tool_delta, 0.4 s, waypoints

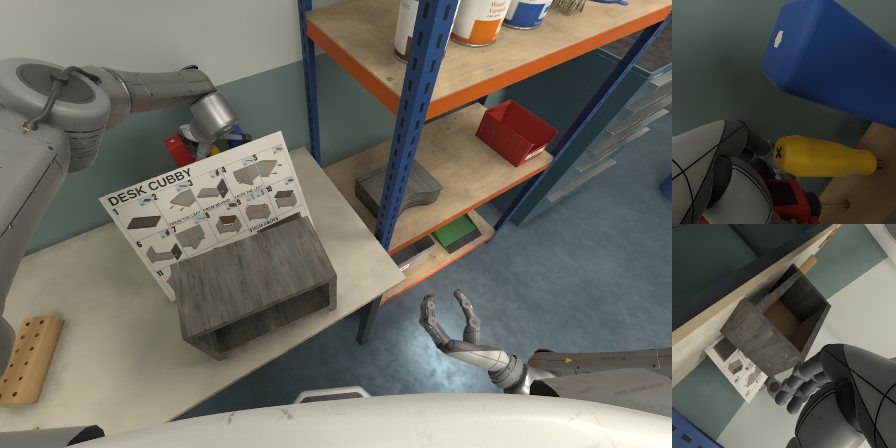R 223 621 228, -18 -17 97, -98 0 -19, 46, tips 14 20 134, 25 82 135, 7 82 135, -12 82 131. L -397 616 609, -44 84 -31, 52 -4 -85, 35, tips 14 -24 134, 26 -76 136, 5 -76 135, -12 -75 131. Base. Head -5 56. Camera 1574, 0 83 56, 100 0 0

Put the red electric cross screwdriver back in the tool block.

R500500501500499499501t500500500m500500500r500500500 L506500510501501500485t507450476i496528490m500514495r501509498 B500500500
